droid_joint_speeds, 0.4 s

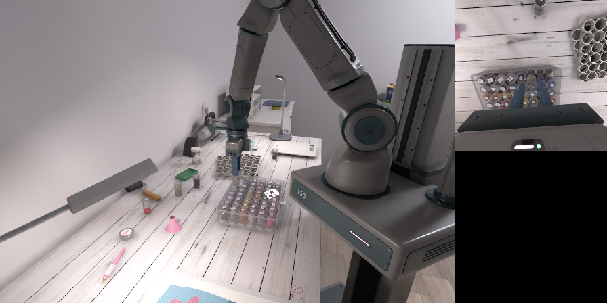R joints 40 31 -22 131 30 23 -48, 254 -317 865, 0 1 -100, -62 -78 0, 26. Torso joints 542. Base. Camera 612 454 1276, -36 -85 -37, -92 39 0

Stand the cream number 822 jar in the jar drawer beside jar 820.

[0.21, 0.21, 0.24, -0.02, 0.15, -0.22, -0.15, 0.80, 0.000, 0.000, 0.000, 0.000]
